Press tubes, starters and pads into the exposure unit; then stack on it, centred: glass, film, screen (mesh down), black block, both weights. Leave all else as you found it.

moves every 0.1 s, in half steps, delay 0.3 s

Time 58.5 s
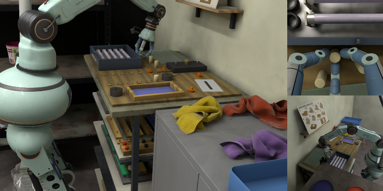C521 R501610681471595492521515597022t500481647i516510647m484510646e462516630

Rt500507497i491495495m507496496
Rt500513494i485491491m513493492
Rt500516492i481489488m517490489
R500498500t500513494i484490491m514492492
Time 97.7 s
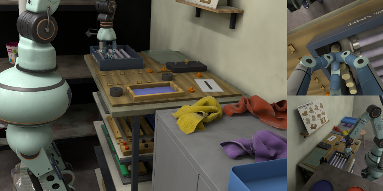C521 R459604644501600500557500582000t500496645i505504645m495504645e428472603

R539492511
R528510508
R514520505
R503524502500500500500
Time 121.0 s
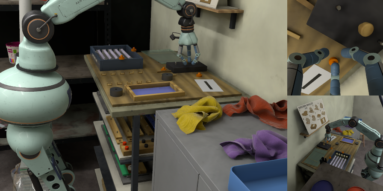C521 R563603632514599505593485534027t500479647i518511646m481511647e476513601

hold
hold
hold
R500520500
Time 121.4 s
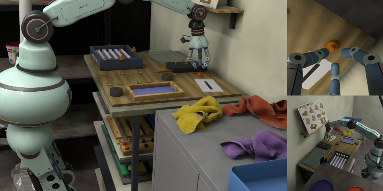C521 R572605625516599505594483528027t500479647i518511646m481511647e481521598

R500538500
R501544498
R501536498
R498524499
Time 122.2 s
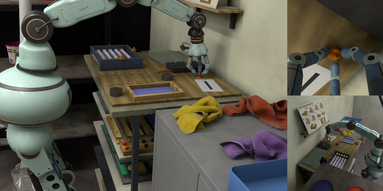C521 R572614624517599505594483528027t500479647i518511646m481511647e483524598

hold
Rt500505500m505497500
Rt500506500i496498500m505497500
Rt500505500i496498500m505497500
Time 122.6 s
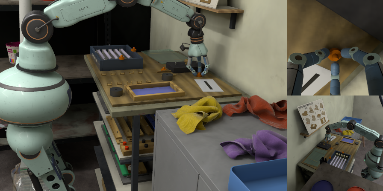C521 R572614624517598505594483528023t500481647i517510646m483510647e483524598

Rm501500500
Rt500503498i497498498m505497497
Rt500506497i493496496m509495495
R502498501
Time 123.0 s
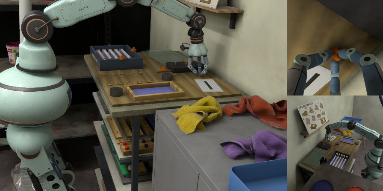C521 R572614624517598505594483528015t500486647i514508647m486508648e483524598

R500482500t500504498
R493462502t500504498i493497497
R465456511t500504498i492496496m507497496
R432460522t500504498i491496496m509496496
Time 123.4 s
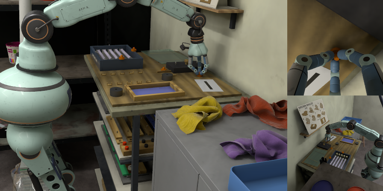C521 R572613624517598505594483528008t500490646i512506646m489506646e483524598

R412470529499498502500t500505497i490495495m510496495
R404480533t500506497i489495494m511496494
R401486534i488495494
R401486534500500503500
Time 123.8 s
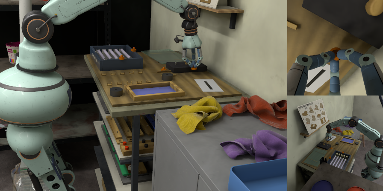C521 R563604628517598505594482528007t500491645i512506645m490505646e477512599

R401486534
R401486534
R401486534499500504500
R401488534
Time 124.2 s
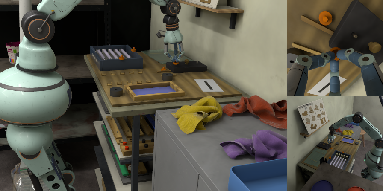C521 R541601635516599505594483529006t500491645i512505645m490505645e464496601

R402488532
R402486532
R401486534i489496494m510497495
R401486534i488495493m511496494
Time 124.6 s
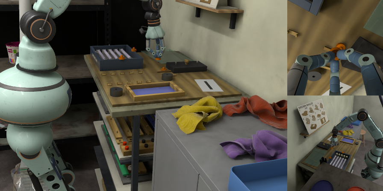C521 R519598642515599505594484529006t500491645i512505645m490505645e452485603

R404486533499498504500
R401486534
R401486534
R401486534
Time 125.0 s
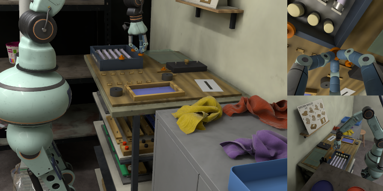C521 R497595650515599504594484529006t500491645i512505645m490505645e440478604

R404488533
R401488534499500504500
R401486534
R404486533
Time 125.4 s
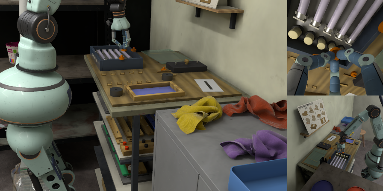C521 R476592657514599504594485530006t500491645i512505645m490505645e429473603

R404488533
R410494531
R437510521
R467524511
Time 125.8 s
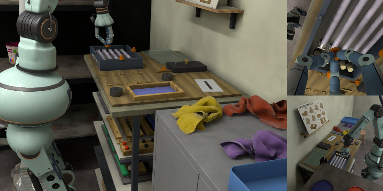C521 R457590663513599504595486530006t500491645i512505645m490505645e420470603

R488520506i488496493m511497494
R498506503500500503500i489497494m510498495
R500500500t501505497
Rt501504498
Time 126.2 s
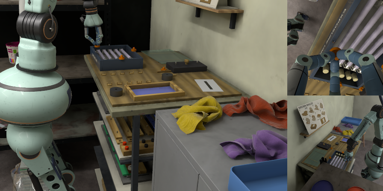C521 R442592668513599504595487530006t500491645i512505645m490505645e416470605

R500502500i489496494m510497495
R492510504500498500500
R487520508502498501500
R489524505t501504498
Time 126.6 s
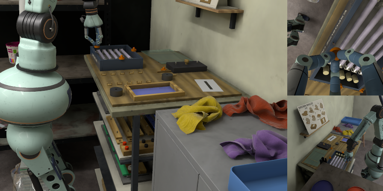C521 R442592668512599504595488530006t500492644i512506645m490506646e416470606

R496524502t501504498
R498520499
R500516500
hold
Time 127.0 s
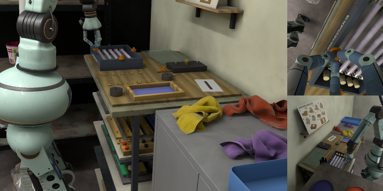C521 R440596669511599505595488530006t500492645i512506645m490506646e416471608

R500504500
hold
hold
R504500501496500505500t501503499i491497496m508498497
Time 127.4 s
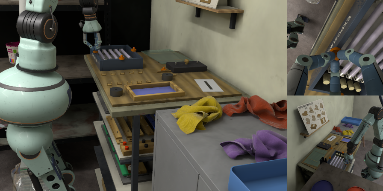C521 R440599669511599505595488530006t500492645i512506645m490506646e417472611

R506500502495500511500t500501500i497499499m503499499
R506502502494500515500t500499500i501501500m499501500
R508502503495500514500t500497500i502502500m497502500
R506502502497500508500m498502500
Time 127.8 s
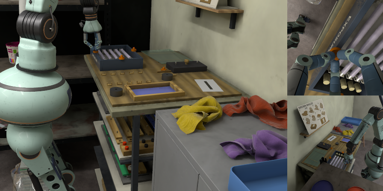C521 R440599669509600503595491531006t500491645i512506645m490506646e418472611

hold
Ri499499500
Rt500501499m499501500
Rt500497501i498499501m502499501
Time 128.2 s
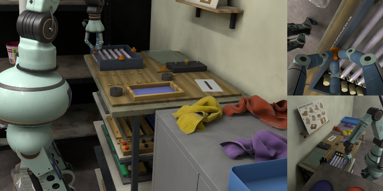C521 R441599670501600500595499531012t500488645i514507645m488507646e420474613

Ri497499501
hold
Ri496499501m499501500
Rt500505498i493497496m508495495
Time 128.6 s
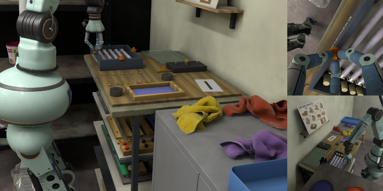C521 R441599670501600500595499531012t500486645i513506646m488507646e421474613

Rt500516492i479489486m522487485
Rt500526483i469483472m533481471
Rt500527481i467482469m532481470
Rt500526482i468482470m531482472
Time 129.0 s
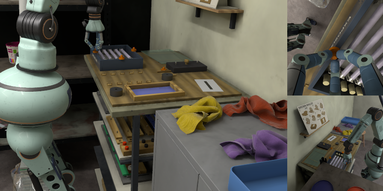C521 R441599670501600500595499531008t500486646i510505646m490506646e420474613

R498514499t500520487i473484476m526484477
R498522499
R500530500i473485476m527483476
R500536500i473485477m526484477
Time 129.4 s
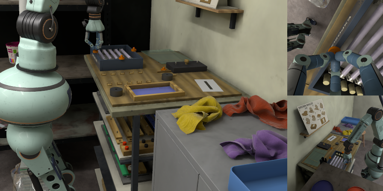C521 R441599670501600500595499531000t500491643i507504644m494504644e420474613

R498536499t500516491i477487482m522486482
Rt500512494i482489487m518488487
Rt500508497i486492492m514490492
Rt500504499i491494495m509493495
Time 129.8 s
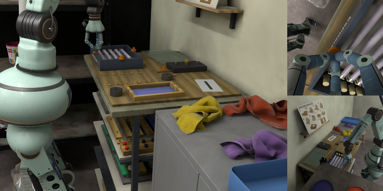C521 R441599670501600501595499531001t500491642i508504643m494505643e421474613

R500532500t500502500i495497498m505496498
R500522500t500501499i498499499m502498499
R500510500t500499500i500500501m499500500
R500498500i501500500m499500500
R504484498t500499500
